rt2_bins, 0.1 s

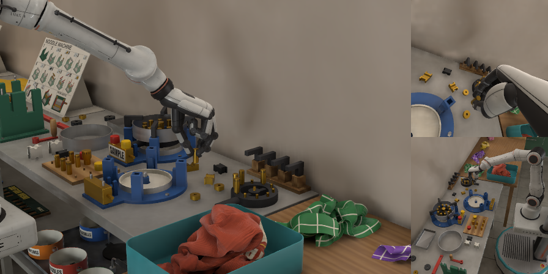R 623 -208 940, 4 -2 -100, 88 -47 5, 3, tips 22 53 176, 34 80 178, 8 75 177, -15 61 80, -31 60 72. Base. Camera -455 -1437 1513, 64 70 -31, 74 -68 -1

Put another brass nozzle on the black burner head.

0 135 110 126 128 127 133 255 128 128 128 128 128 128 128 128 128 128 128 128 128 128 128 128 128 128
